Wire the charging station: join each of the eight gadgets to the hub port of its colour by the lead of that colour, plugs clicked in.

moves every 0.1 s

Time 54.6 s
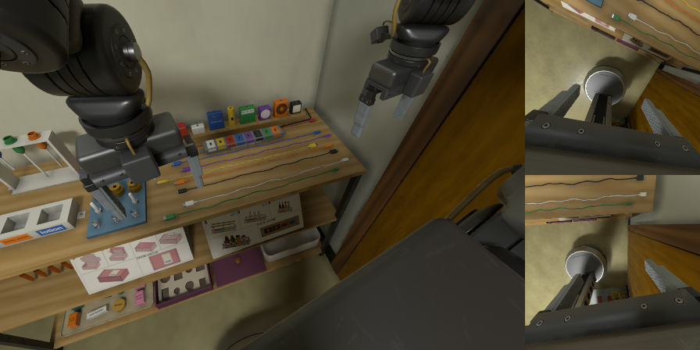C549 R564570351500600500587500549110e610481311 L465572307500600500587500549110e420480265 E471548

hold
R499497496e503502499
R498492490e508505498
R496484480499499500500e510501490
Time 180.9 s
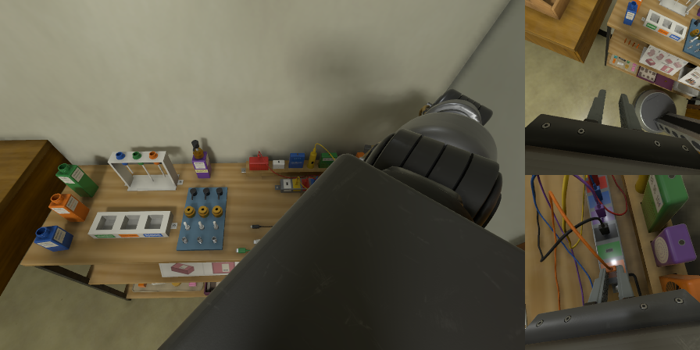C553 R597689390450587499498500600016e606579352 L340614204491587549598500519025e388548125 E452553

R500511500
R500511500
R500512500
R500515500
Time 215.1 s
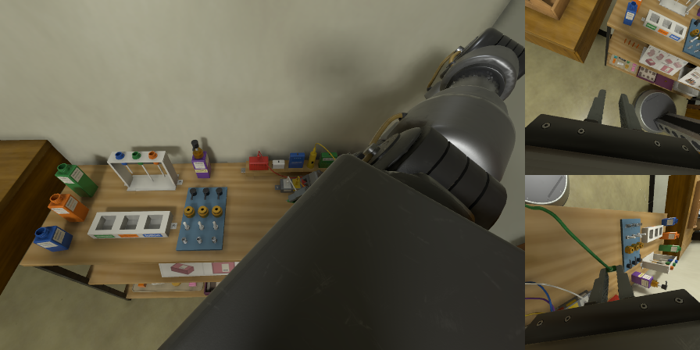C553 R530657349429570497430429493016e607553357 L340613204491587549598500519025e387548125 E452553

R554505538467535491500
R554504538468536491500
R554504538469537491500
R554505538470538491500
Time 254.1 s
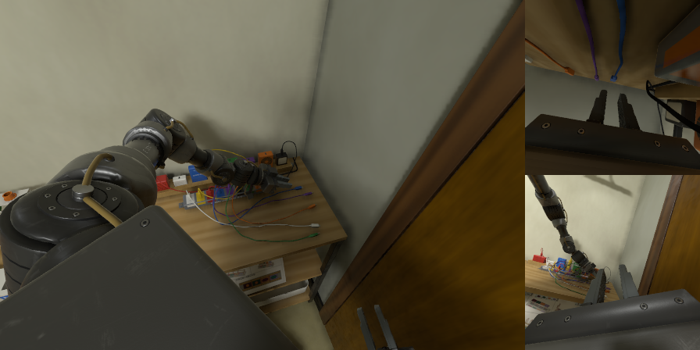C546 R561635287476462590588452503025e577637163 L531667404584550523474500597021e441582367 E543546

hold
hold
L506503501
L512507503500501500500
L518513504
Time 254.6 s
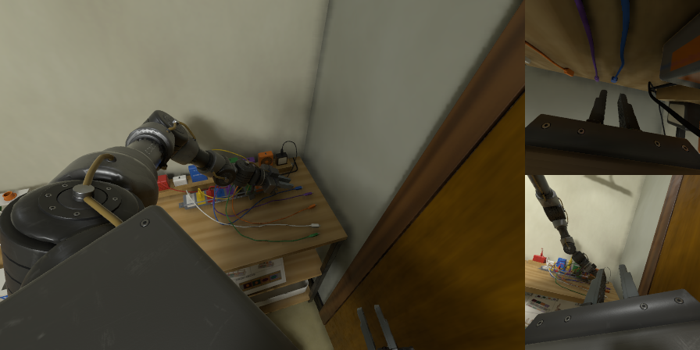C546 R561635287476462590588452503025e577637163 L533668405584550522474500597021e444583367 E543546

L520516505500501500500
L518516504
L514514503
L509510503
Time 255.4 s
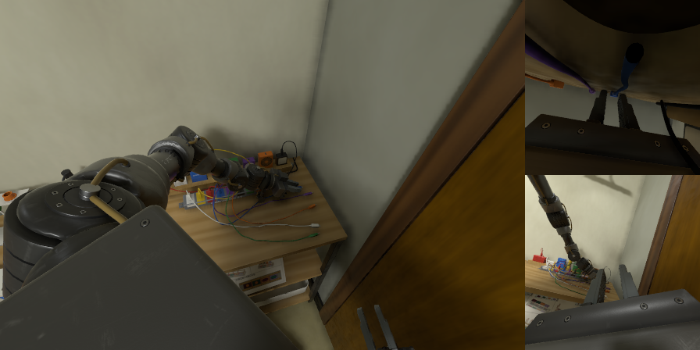C546 R561635287476462590588452503025e577637163 L542676407584550521475500597021e454592364 E543546

hold
L500500500500500500479
hold
hold
hold
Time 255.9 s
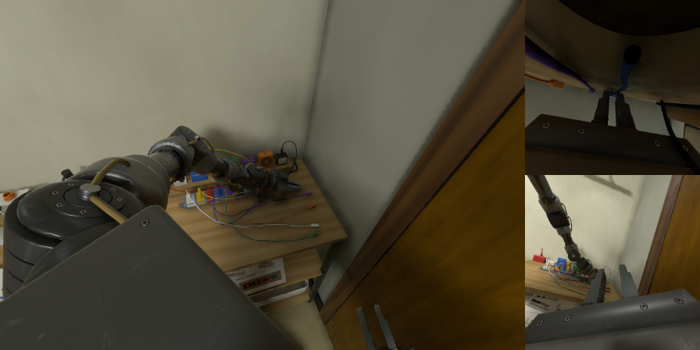C546 R561635287476462590588452503025e577637163 L542676407584550521475500597012e454592364 E543546

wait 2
L499492500
L498483499
L497467499499500501500
L495455498497498501500
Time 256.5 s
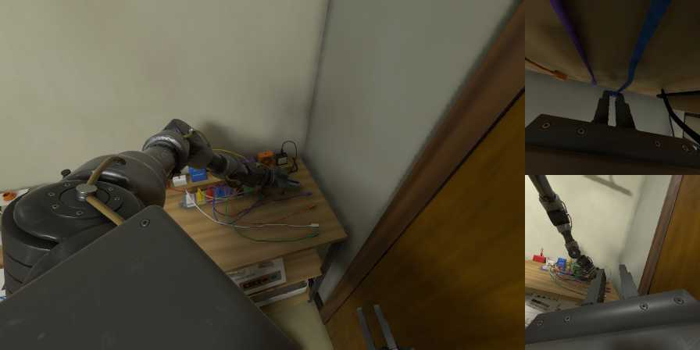C546 R561635287476462590588452503025e577637163 L541670407584550522475500597012e450586366 E543546

L492443499487492501500e470449513
L488440498477486500500e467449509
L484442499468480499500e464453503
L478449499463476498500e464463498
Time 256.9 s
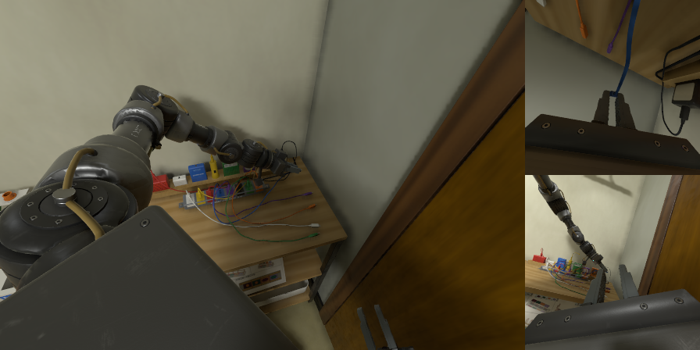C546 R561635287476462589588452503025e577637163 L537647406580556522459525588012e437567370 E543546

L469456501461472497500e462470493
L462464502461471497500e462475490
L454472504462470497500
L451480504463470498500
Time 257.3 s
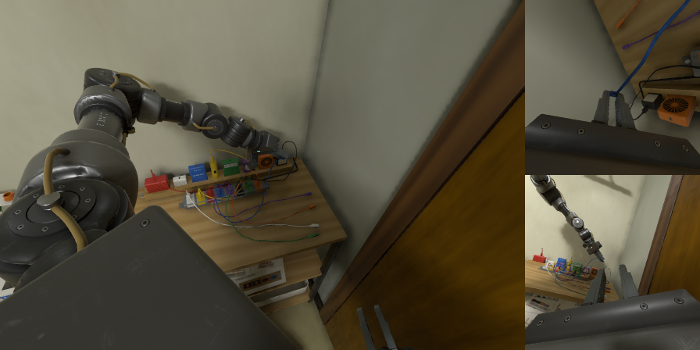C546 R561635287476462590588452503025e577637163 L522632407574564520435563542012e422557366 E543546

L447487505464468498500
L446493505465467498500
L444498505466467499500
L444499505466466499500
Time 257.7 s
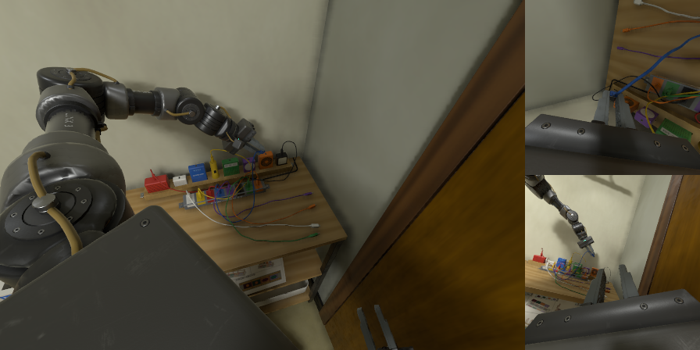C546 R561635287476462590588452503025e577637163 L501629409567572519432570478012e409554359 E543546

L445500505467465499500
L445500505468464499500
L445500505470463499500
L445500505471463500500
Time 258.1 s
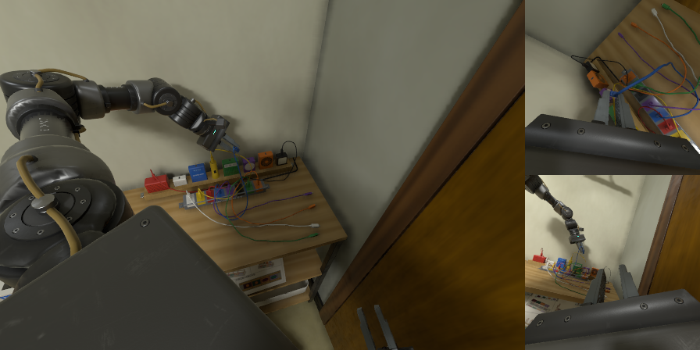C546 R561635287476462590588452503025e577637163 L478629411560578517459548422012e399552353 E543546

L445501505472462500500
L444502505472462500500
L443506505475464500500
L444511505479468500500
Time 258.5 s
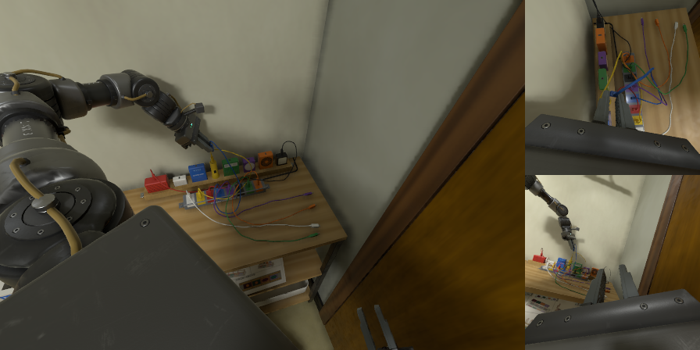C546 R561635287476462590588452503025e577637163 L456630413552584515507513401012e394551348 E543546

L451520504486478501500
L461526504493488501500
L477529503498496501500
L488528501
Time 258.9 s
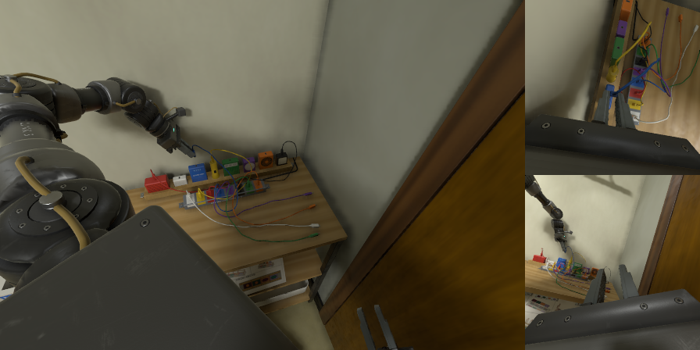C546 R561635287476462590588452503025e577637163 L440639414548587514528500404012e394552347 E543546

L497522500
L499515499
L500507500500500500500
hold
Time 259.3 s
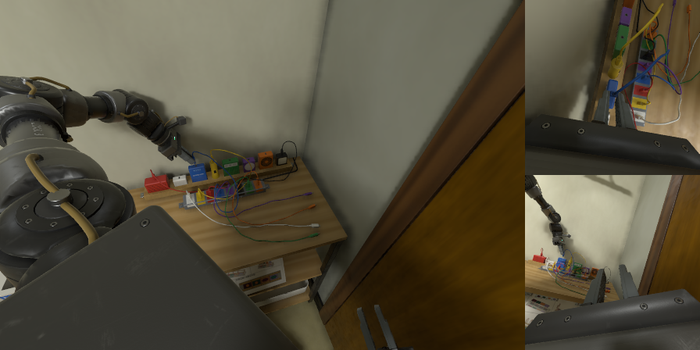C546 R561635287476462590588452503025e577637163 L439646414548587514528500404012e395553349 E543546

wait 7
L501499500
hold
hold
hold
L501501500
L502503500
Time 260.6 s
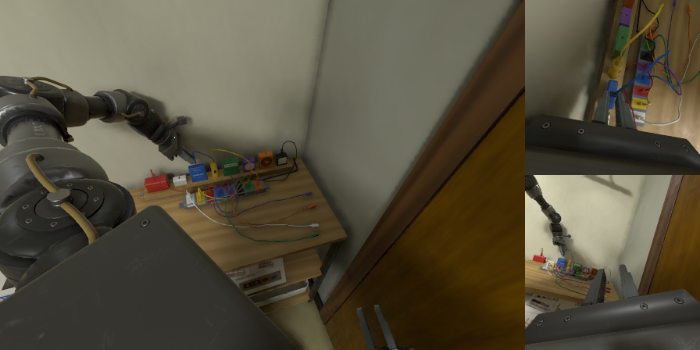C546 R561635287476462590588452503025e577637163 L439646414548587514528500404012e395553349 E543546

L502505500
L501506500
L500506500
L500506500
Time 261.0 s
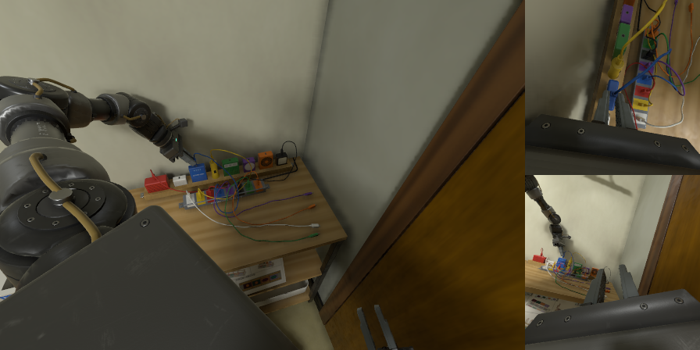C546 R561635287476462590588452503025e577637163 L440648414548587514528500404012e396554350 E543546

L500506500
L500506500
L500508500
L500510500
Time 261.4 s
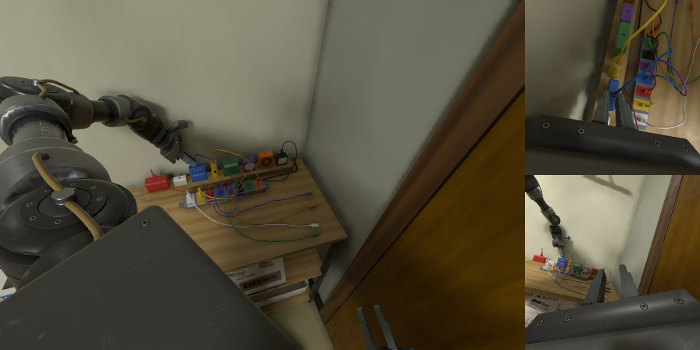C546 R561635288476462589588452503025e577637163 L439650415548586514528501404012e397555351 E543546

L500511500
L500511500
L500513500
L500515500
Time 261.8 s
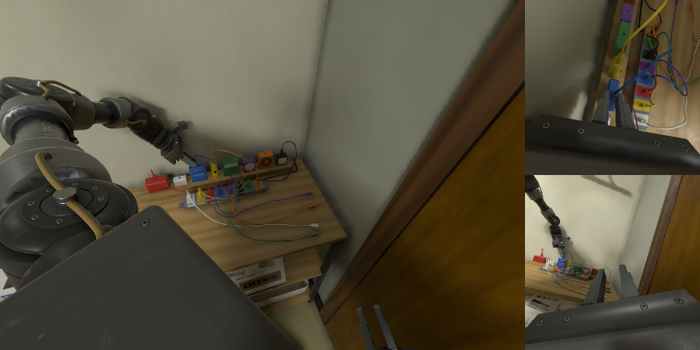C546 R561635288476462589588452503025e577637164 L439650416549586515528501404012e397555352 E543546

L500502501499500501500
hold
hold
L501502501
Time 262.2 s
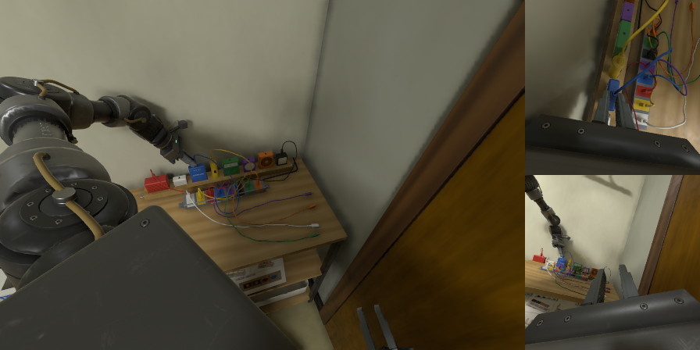C546 R561635288476462590588452503025e577637163 L439650415549586514528500404012e397555350 E543546

hold
hold
L501501500500500501500
L501499500
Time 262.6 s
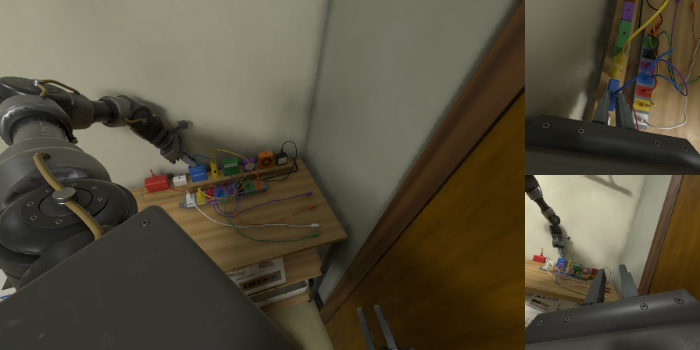C546 R561635287476462590588452503025e577637163 L439650415548587514528500404012e397555350 E543546

hold
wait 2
L501499500500500500510
L501499500500500500509
hold
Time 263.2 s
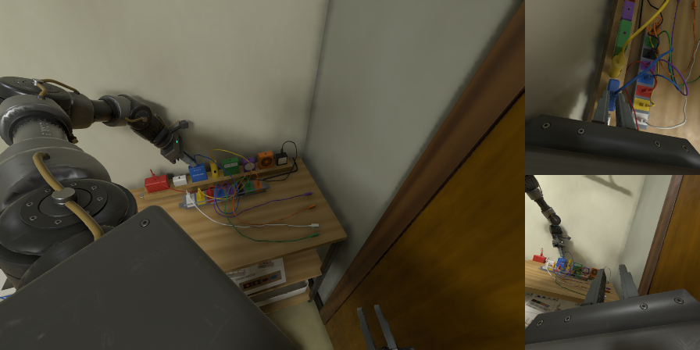C546 R561635287476462590588452503025e577637163 L440650415547587514528500404020e397555350 E543546

hold
hold
hold
L499496500
L497489499
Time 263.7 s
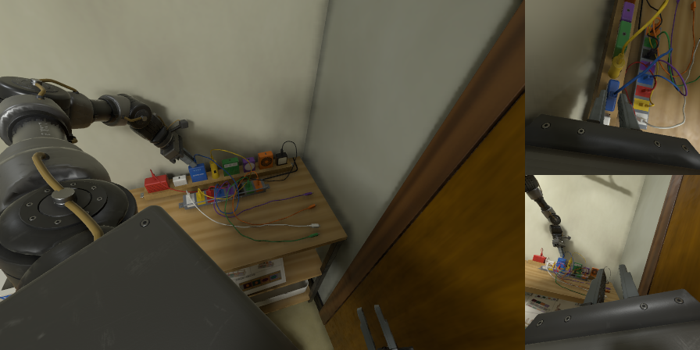C546 R561635287476462590588452503025e577637163 L439649415548587514528500404021e397554350 E543546

L497477498
L497464495
L510459492504506499500
L530463488510516499500
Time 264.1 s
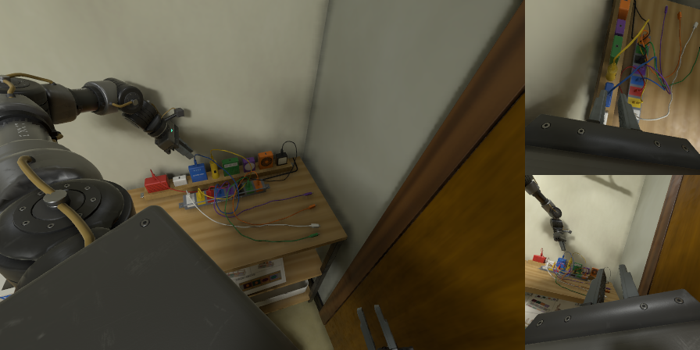C546 R561635287476462590588452503025e577637163 L441635412549586515523504403021e392551346 E543546

L547477487516526499500
L551491489521533499500
L549503491525536500500
L548508491527538500500
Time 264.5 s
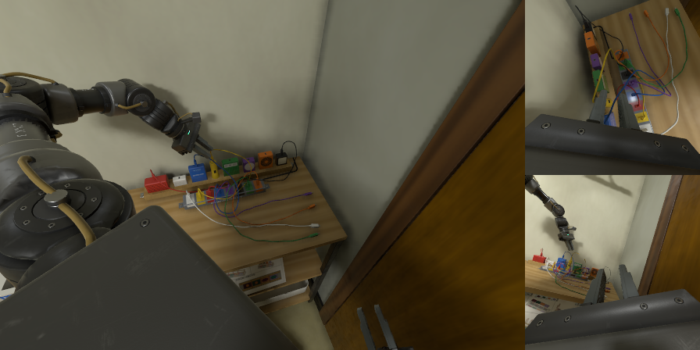C546 R561635287476462590588452503025e577637163 L461632408556581517479533408021e391551345 E543546

L547509491528537500500
L546510491529536500500
L546510491531535501500
L546510492531534501500
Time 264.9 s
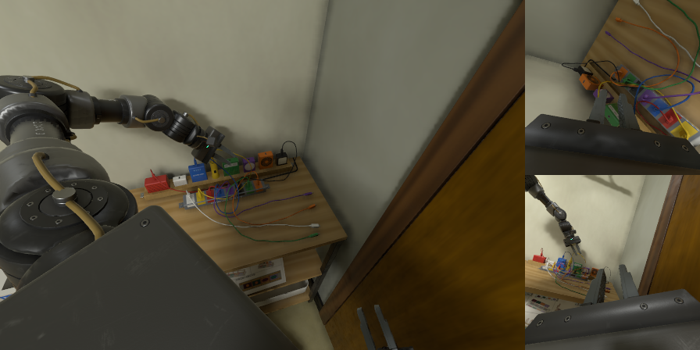C546 R561635287476462590588452503025e577637163 L477636405563575518444560443021e396553350 E543546

L545510492532533501500
L546510491533534501500
L546509492534532502500e522509516
L546510491535532502500e525509517
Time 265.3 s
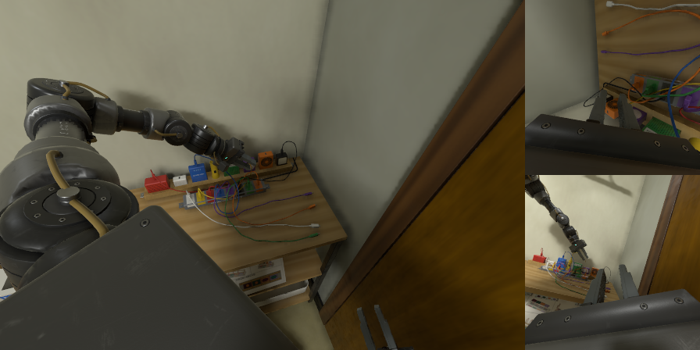C546 R561635287476462590588452503025e577637163 L498640401571567520430571511021e404558356 E543546

L546510492536531502500
L546512491536530502500
L545512493536528502500
L543515493537527503500
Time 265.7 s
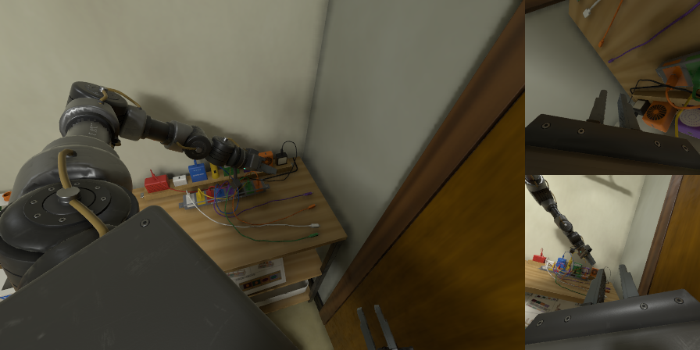C546 R561635287476462590588452503025e577637163 L516645398578559521445548568021e415563362 E543546

L544518493538526503500
L543521494537524502500
L540526495532520502500
L535530497523514501500
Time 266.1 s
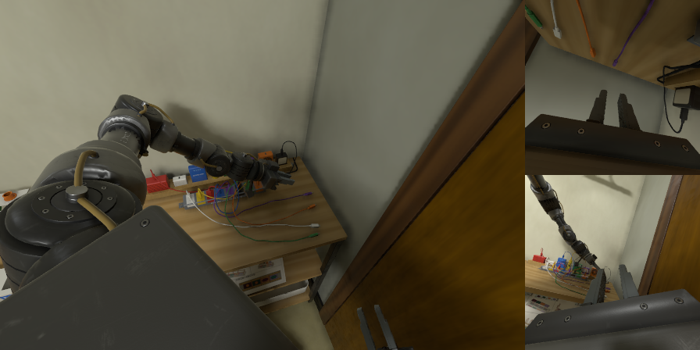C546 R561635287476462590588452503025e577637163 L533654396583552522470507595021e430573367 E543546

L526531499512507500500
L517529500505503500500
L510523501
L506516501
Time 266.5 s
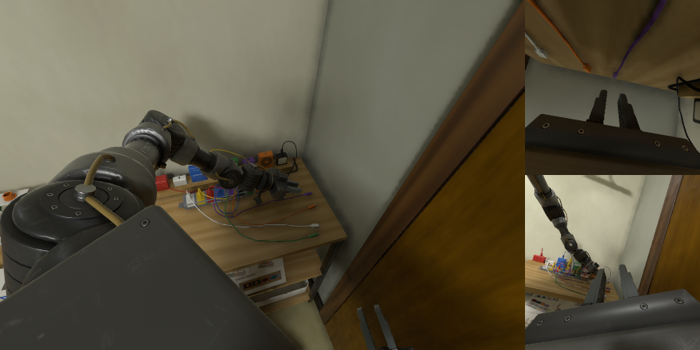C546 R561635287476462590588452503025e577637163 L540665396584550522474500597021e441582366 E543546

L503510501
hold
hold
L500499500
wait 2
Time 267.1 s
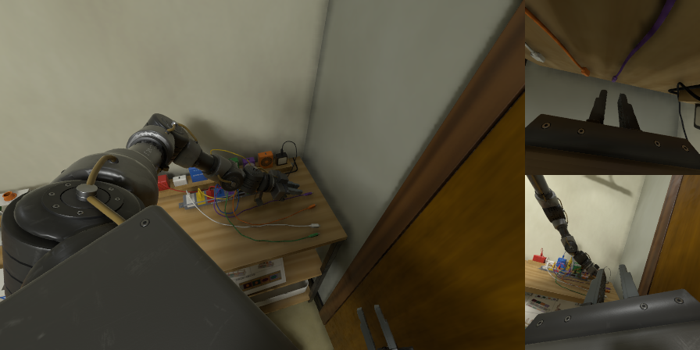C546 R561635287476462590588452503025e577637163 L540667396583550522474500597021e443584366 E543546

L500500500
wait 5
L499500500
hold
hold
hold
L506504501
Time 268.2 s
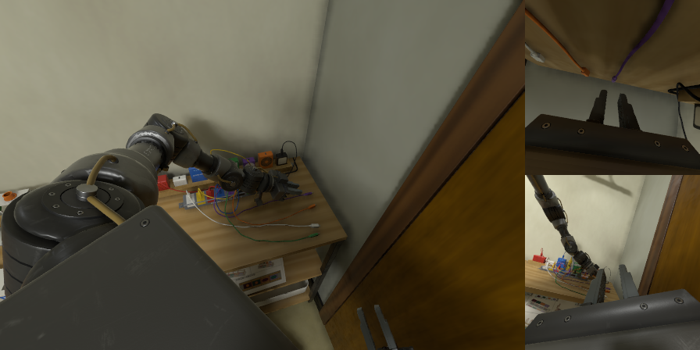C546 R561635287476462590588452503025e577637163 L540667396583550522474500597021e443584366 E543546

L512508503500499500500e516507500
L519514505500498500500e523513498
L521516506e526515497
L519517505
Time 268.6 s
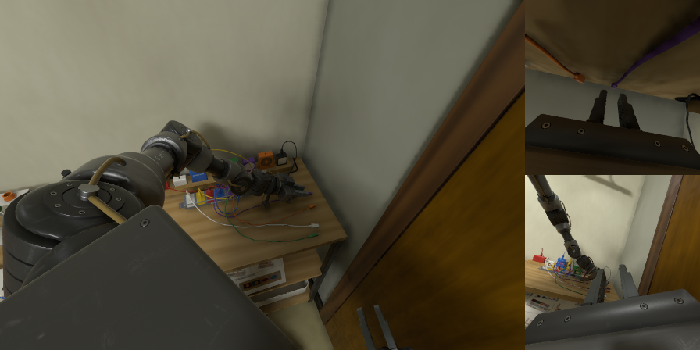C546 R561635287476462590588452503025e577637163 L547672398583550524472500596021e450589365 E543546

L514514504
L509510503
L505506502
L502504501
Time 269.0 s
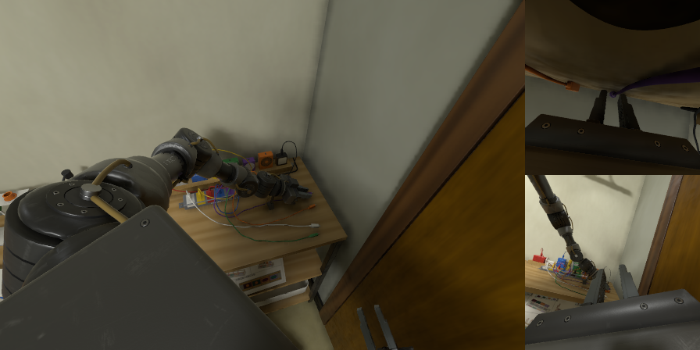C546 R561635287476462590588452503025e577637163 L551676400583550524472500596021e456593364 E543546

hold
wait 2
L501501499500500500479
hold
hold
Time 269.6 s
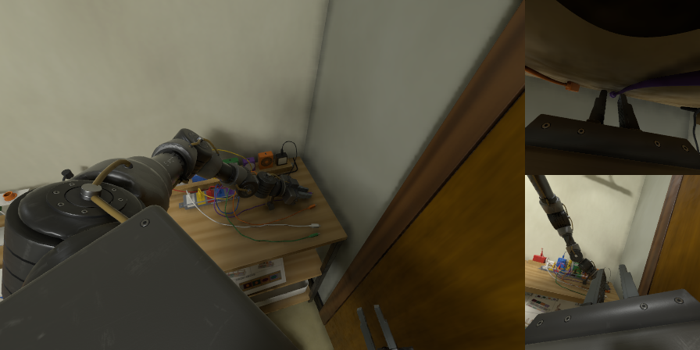C546 R561635288476462590588452503025e577637163 L551676400583550524472500596019e457593364 E543546

hold
hold
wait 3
L500493500
L498483500
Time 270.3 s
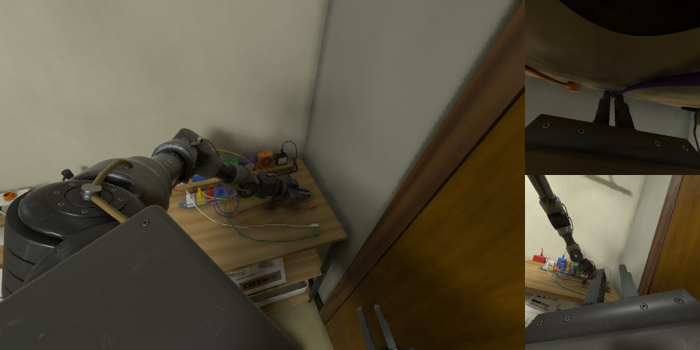C546 R561635287476462590588452503025e577637163 L551676399583550524472500596010e456593364 E543546

L496466500498498501500
L493455498493496501500
L492449499481489500500
L489451500468481499500
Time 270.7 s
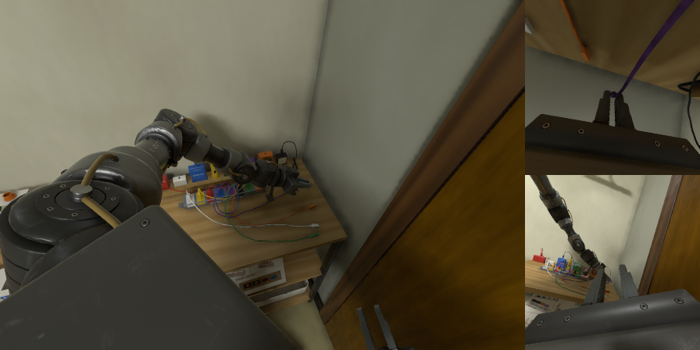C546 R561635287476462590588452503025e577637163 L548660399581553524465511593010e447580368 E543546

L487457503461475497500e477466506
L484463505460472497500
L481468507461470497500
L477471510462470497500
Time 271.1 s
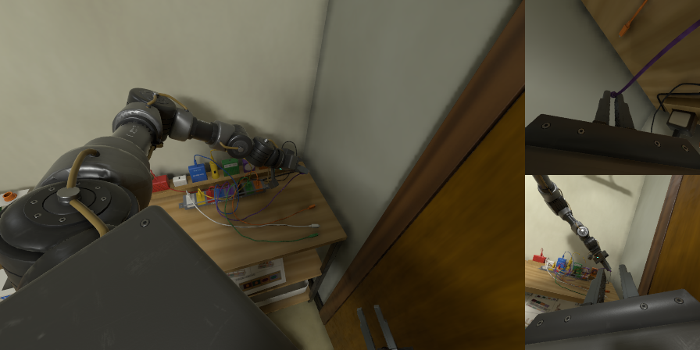C546 R561635287476462590588452503025e577637163 L542644401575563522438554557010e438569370 E543546

L473475513463468496500
L470480514463468497500
L468485516464467497500
L467488518465466497500
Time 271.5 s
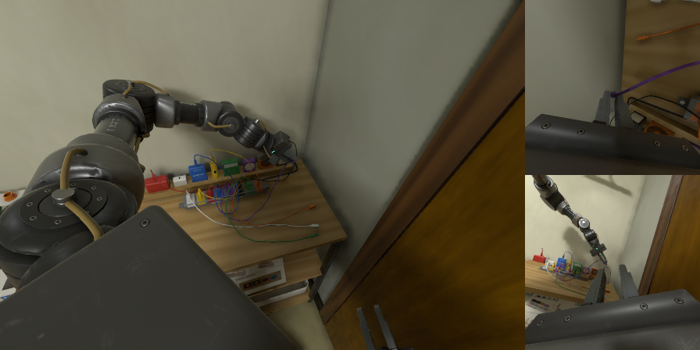C546 R561635287476462590588452503025e577637163 L532637405569569520429571502010e430563368 E543546

L466492519466464498500
L465495519466464498500
L465498519467463498500
L465500519468463498500e494493498
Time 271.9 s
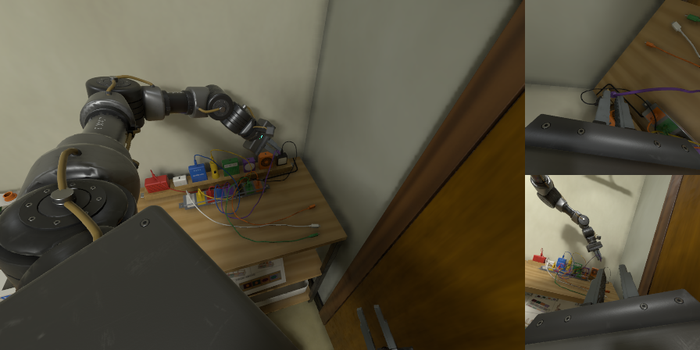C546 R561635287476462590588452503025e577637163 L517634414561577518451555432010e425561367 E543546

L465502519470462499500
L465503519471462500500
L464506519472461500500
L464509520474462500500
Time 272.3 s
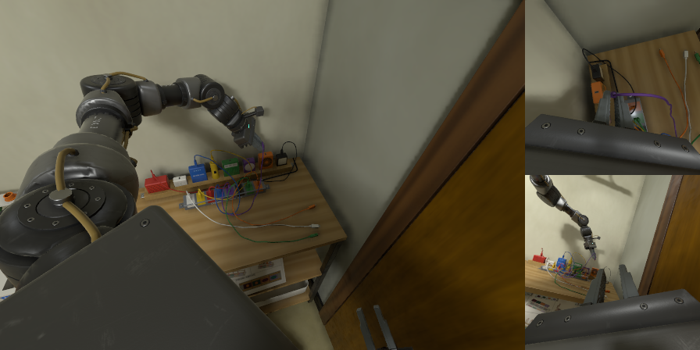C546 R561636287476462590588452503025e577637163 L502635422553583516497520402010e424560367 E543546

L465518520480470501500
L469525518488481501500
L478529512494491501500
L488528507
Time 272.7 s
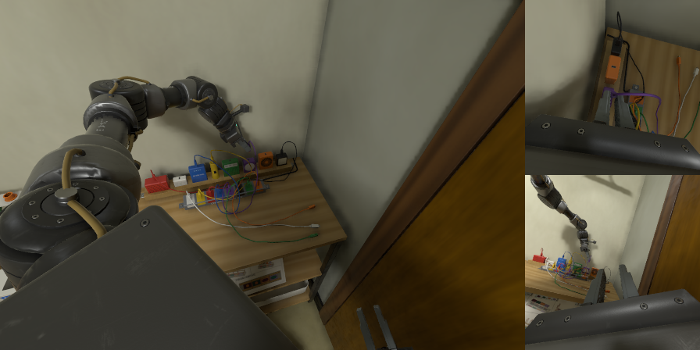C546 R561636287476462590588452503025e577637163 L490644428548587513527500404010e427563367 E543546

L496522502
L499515500
L500507500
hold
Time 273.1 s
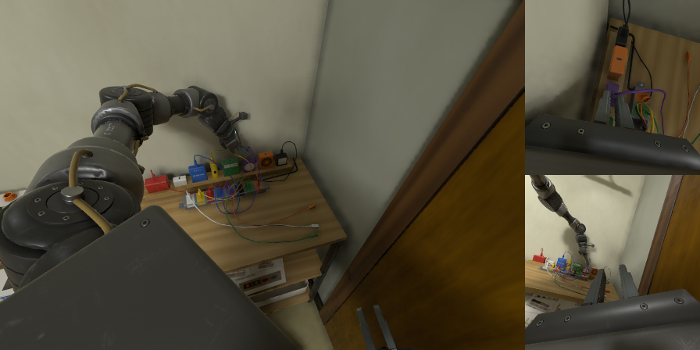C546 R561636287476462590588452503025e577637163 L489651429548587513528500404010e429567368 E543546

hold
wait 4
L500501500
L501502500
L501504499
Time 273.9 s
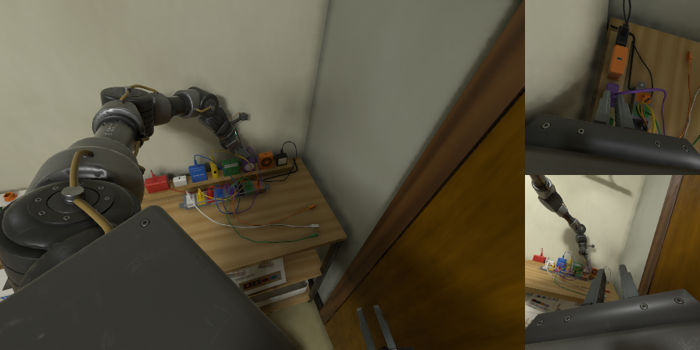C546 R561636287476462590588452503025e577637163 L489651429548587513527500404010e429567368 E543546

L501505500501499500500
L500506500
L500506500
L500506499
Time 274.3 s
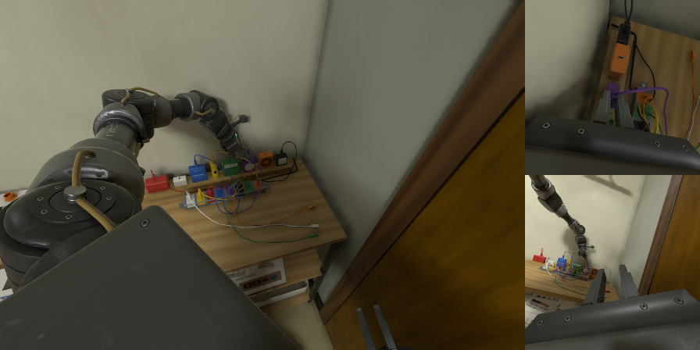C546 R561636287476462590588452503025e577637163 L489653429548586515528501404010e429568367 E543546

L500506499
L500508500
L500509501
L500510501
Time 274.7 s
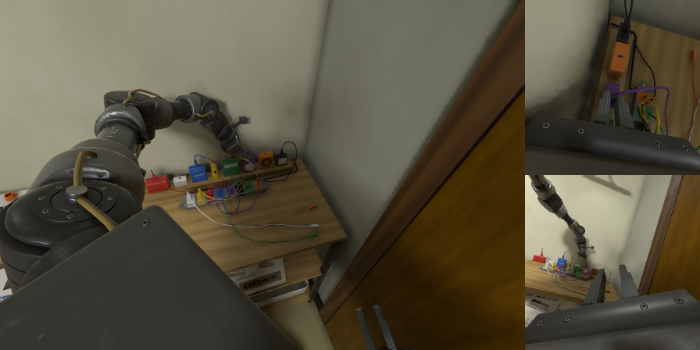C546 R561636288476462589588452503025e577637164 L490655430549586515528501404010e430569368 E543546

L500512501
L500512501
L499513500
L499515500499500502500
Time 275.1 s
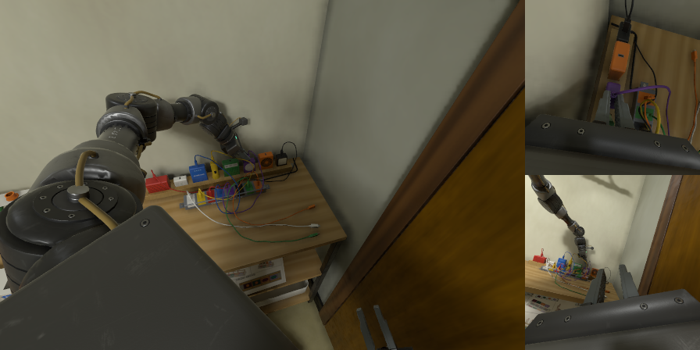C546 R561636288476462589588452503025e577637164 L490656430549586516528501404010e430570369 E543546

L500503502500500500500
L500503501499500502500
hold
hold
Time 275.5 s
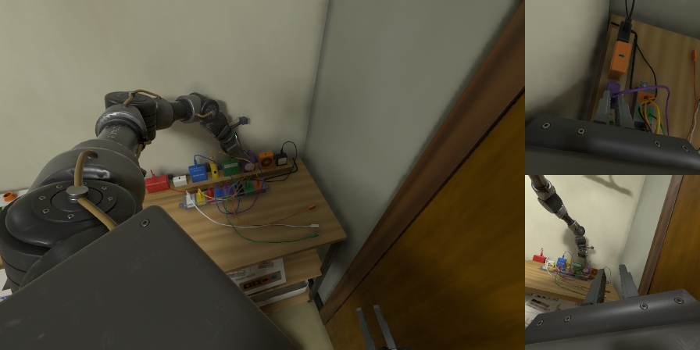C546 R561636287476462590588452503025e577637163 L490655429549586514528500404010e430569367 E543546

hold
L500503501500500500500
L500503501
L500502500500500501500
